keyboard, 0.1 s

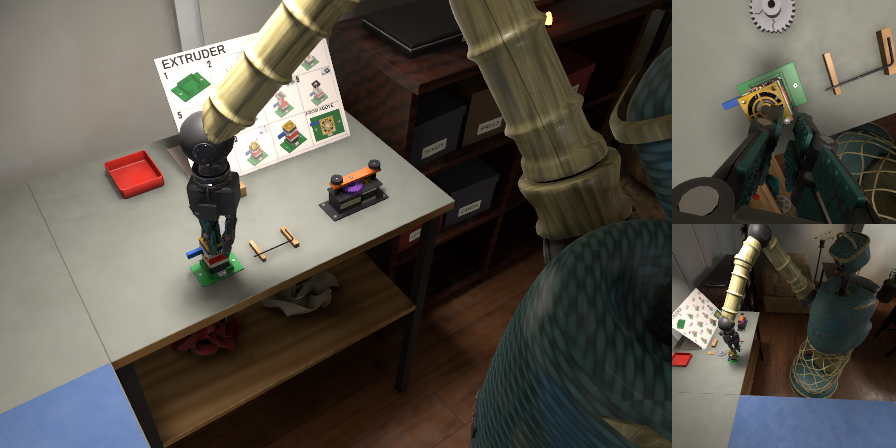R -194 792 795, -1 100 1, 100 1 -9, 14. Base. Camera 895, 2 68 73, 100 -2 0

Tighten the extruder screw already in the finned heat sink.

> d3 r1 w1 q11
